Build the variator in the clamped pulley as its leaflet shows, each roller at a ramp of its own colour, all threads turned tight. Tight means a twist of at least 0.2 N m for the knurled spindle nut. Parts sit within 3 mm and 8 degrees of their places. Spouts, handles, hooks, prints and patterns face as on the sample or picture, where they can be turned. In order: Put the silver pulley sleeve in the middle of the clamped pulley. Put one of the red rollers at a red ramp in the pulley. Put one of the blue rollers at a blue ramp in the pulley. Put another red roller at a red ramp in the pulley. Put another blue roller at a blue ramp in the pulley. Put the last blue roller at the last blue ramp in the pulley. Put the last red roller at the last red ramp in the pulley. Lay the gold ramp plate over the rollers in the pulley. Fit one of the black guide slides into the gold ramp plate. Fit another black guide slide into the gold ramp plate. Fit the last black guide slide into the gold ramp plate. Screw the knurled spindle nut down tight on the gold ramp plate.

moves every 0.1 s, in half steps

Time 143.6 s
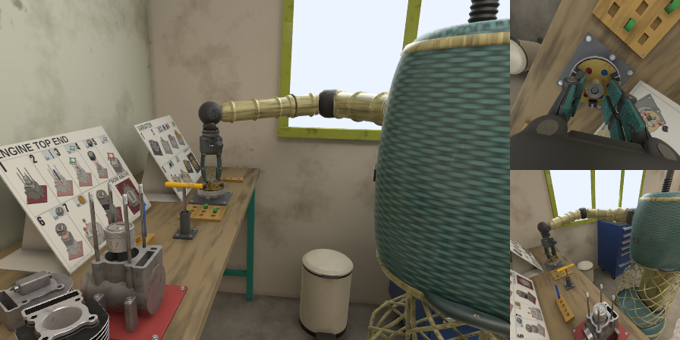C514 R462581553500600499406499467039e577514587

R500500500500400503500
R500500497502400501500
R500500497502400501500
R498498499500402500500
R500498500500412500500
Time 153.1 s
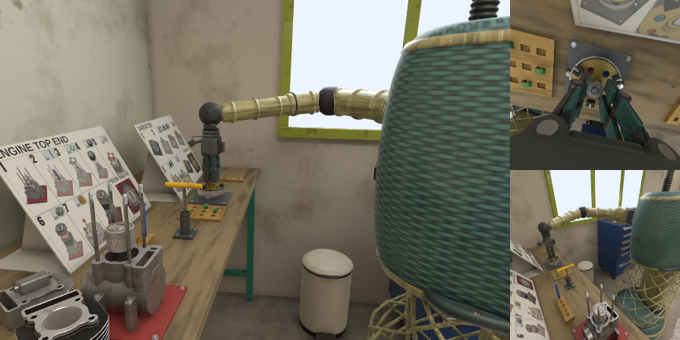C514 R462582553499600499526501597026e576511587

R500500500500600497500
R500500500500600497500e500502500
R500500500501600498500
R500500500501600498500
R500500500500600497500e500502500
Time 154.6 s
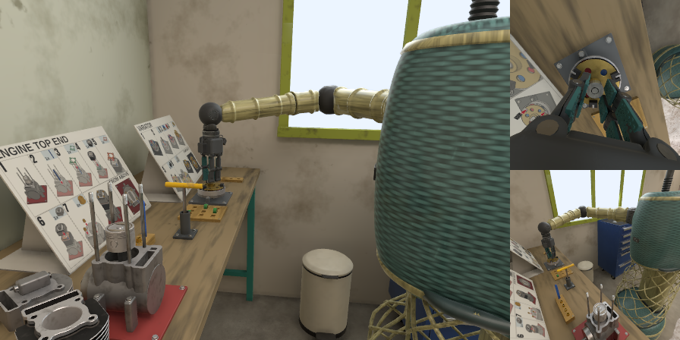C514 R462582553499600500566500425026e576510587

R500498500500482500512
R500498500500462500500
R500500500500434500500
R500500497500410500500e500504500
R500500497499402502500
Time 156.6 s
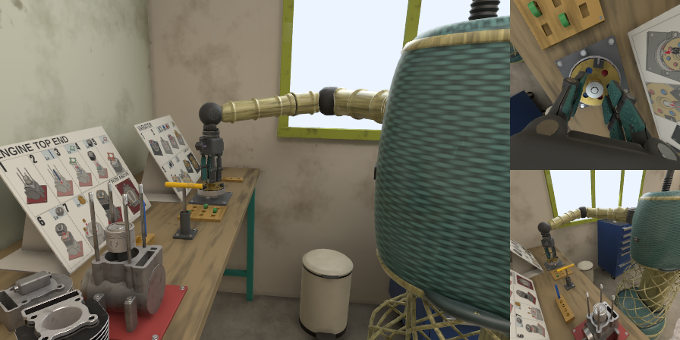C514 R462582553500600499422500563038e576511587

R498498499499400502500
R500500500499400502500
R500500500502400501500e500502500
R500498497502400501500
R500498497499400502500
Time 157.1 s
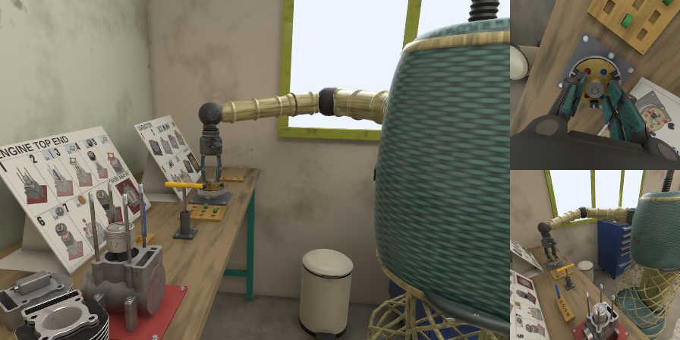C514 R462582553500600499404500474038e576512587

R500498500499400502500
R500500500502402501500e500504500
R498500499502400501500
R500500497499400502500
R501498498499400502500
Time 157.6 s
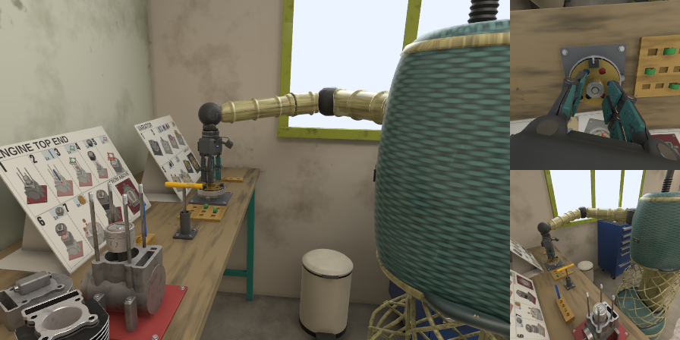C514 R461582553500600499456499410038e576512587

R501498498500412503500e502506501
R500498500502434501500
R500500500500468500483
R498500499500508500500
R500498500500544500500
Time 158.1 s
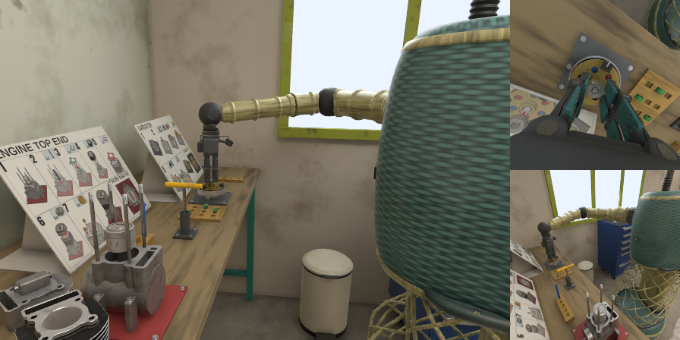C514 R462582553500600499509499400027e576512587

R500498500501576498500
R500498500501594498500e500502500
R500498500501600498493
R500498500501600498504
R500498500500600497500e500500500
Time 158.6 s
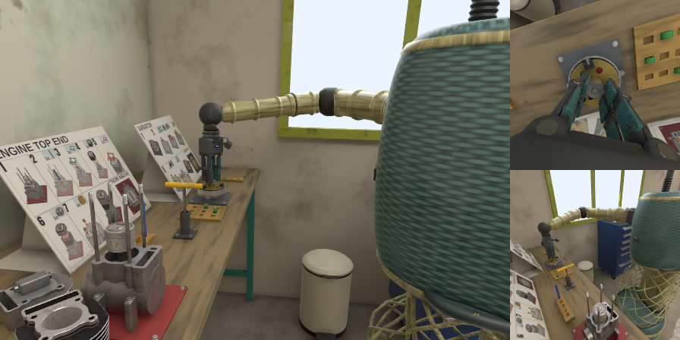C514 R462582553499600499439499421027e576512587

R500498500500600497500
R500498500500600497500
R500498500501600498500e500498500
R500498500501600496500
R500498500500600497500
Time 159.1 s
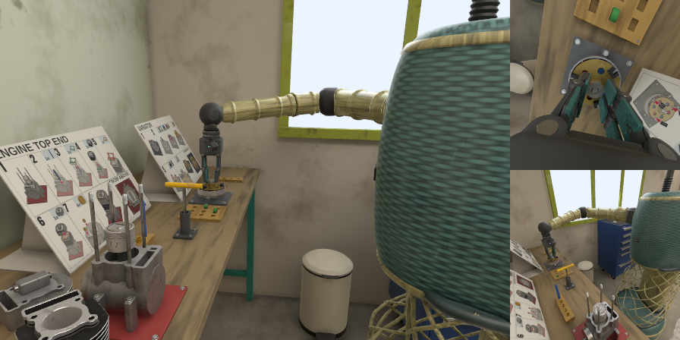C514 R462582553499600499401499512027e577512587

R498498499500600497500e500502500
R498498499500600497500
R498498499500600497500
R498498499500600497500e500502500
R500498500498600499500
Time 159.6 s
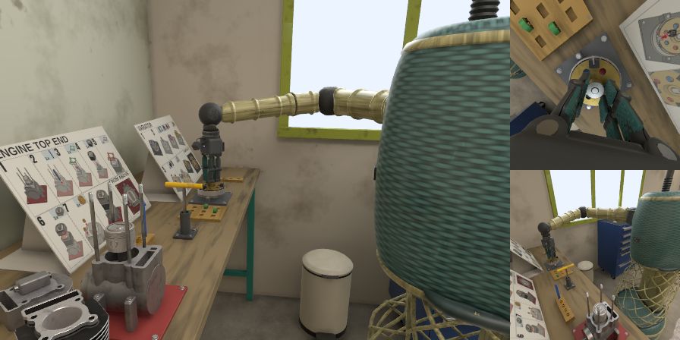C514 R462582553500600500444500583027e576512587

R500498500500600500500
R500498500500600500500
R498498499500600497500e500502500
R498498499500600497500
R500498500501600498500
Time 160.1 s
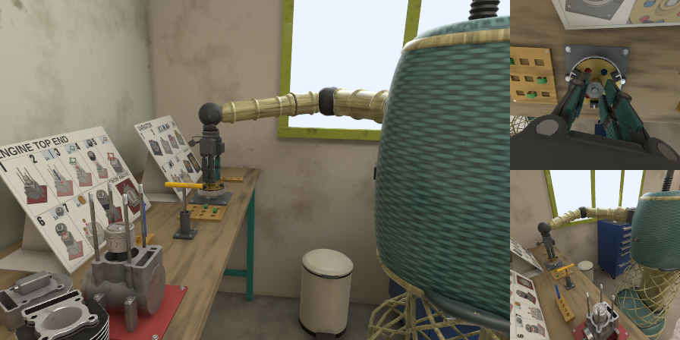C514 R462582553500600499543501590027e576511587

R500498500501600498500
R500498500501600498500e500500500
R500498500501600498500
R500498500501600498500
R500498500500600497500e496502499
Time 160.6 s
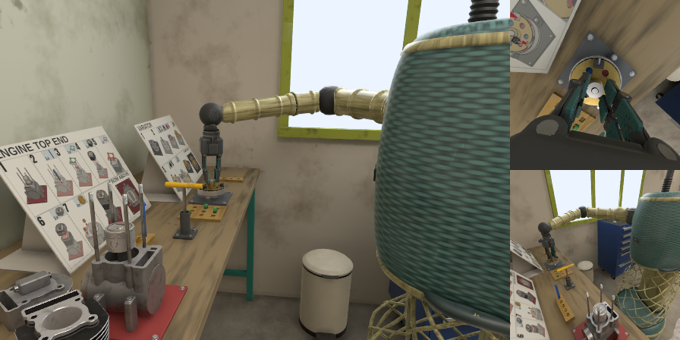C514 R462582552499600499598501518027e577510587

R500498500500600497500
R500498500500600497500
R500498500500598497500
R498500499500492500500e500500500
hold
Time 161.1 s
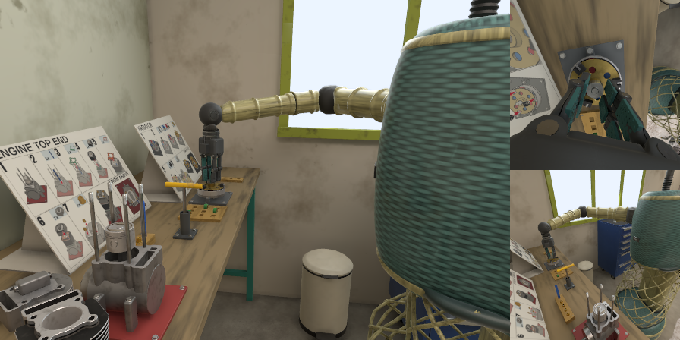C514 R462582553499600499589500455028e576510587

hold
hold
hold
R500500500502502501490
R500500500500508500500
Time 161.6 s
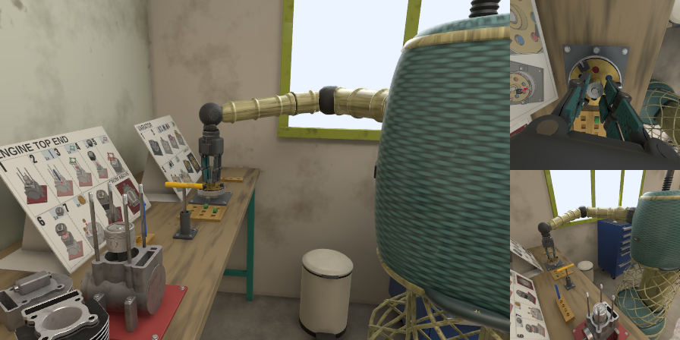C514 R462582553499600499594500465027e576510587

R500500500500512500500
R500500500500514500500
R500500500500512500500
hold
hold
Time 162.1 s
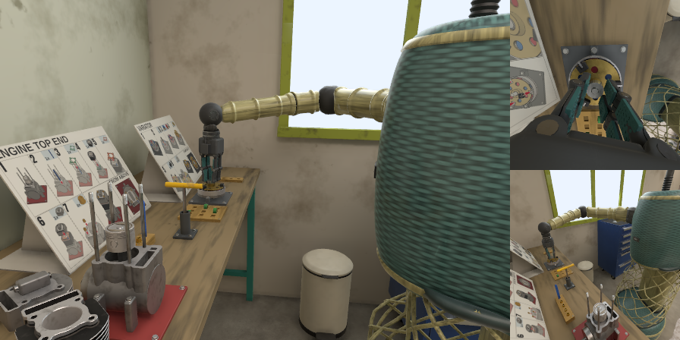C514 R462582553499600499591500459026e576510587

R498500499500504500517
hold
hold
R501498498
R501496498
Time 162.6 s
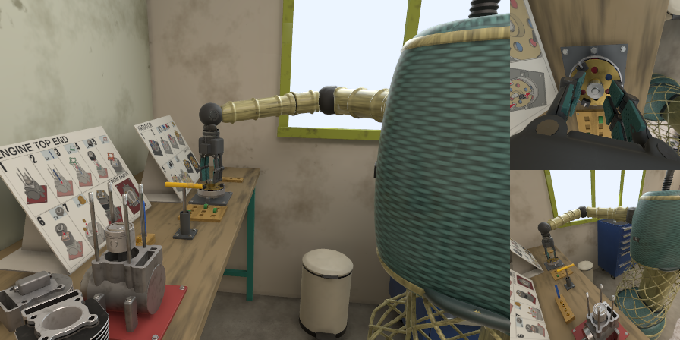C514 R462582553499600499590500457043e576510587

R501490498
R500482497
R500464497
R501448498
R507442501
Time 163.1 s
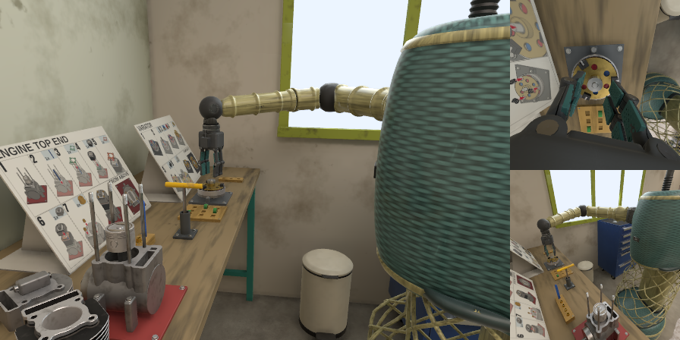C514 R462575553499600499590500457043e577507587

R517444501e515482504
R530450504e531488510
R545458505e541492513
R556462507
R563464508
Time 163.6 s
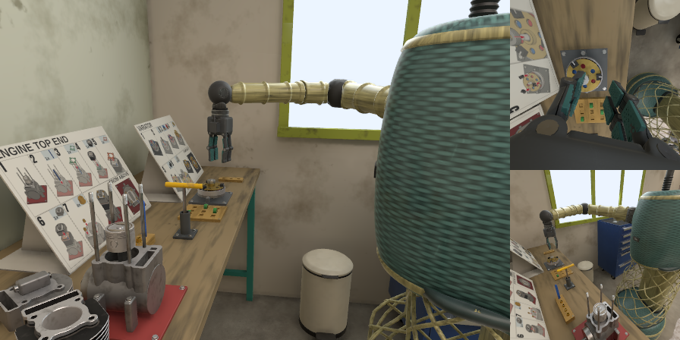C514 R471562554499600499590501457043e587503590

R559470507
R547474505
R532482502
R519490502
R508496499
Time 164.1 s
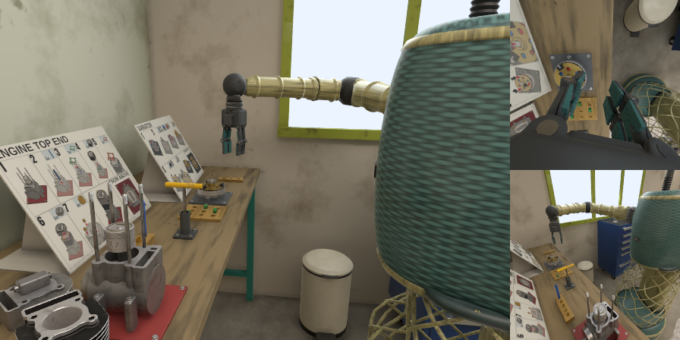C514 R483556555499600499590501457043e598501592

hold
hold
hold
hold
hold
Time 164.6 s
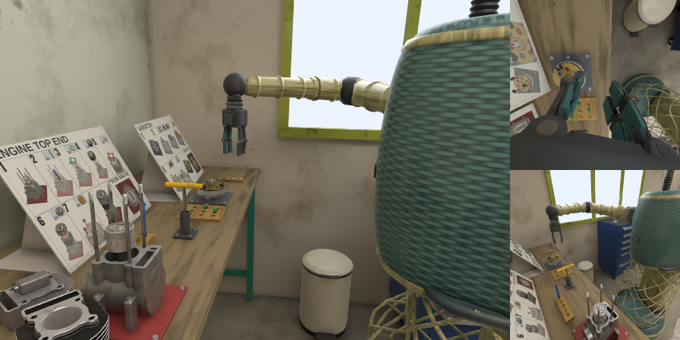C514 R483556555499600499590500457043e598501592

hold
hold
hold
hold
hold
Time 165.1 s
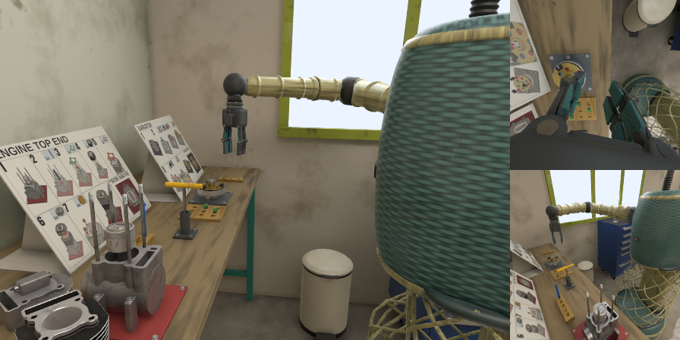C514 R483556555499600499590500457043e598501592

done
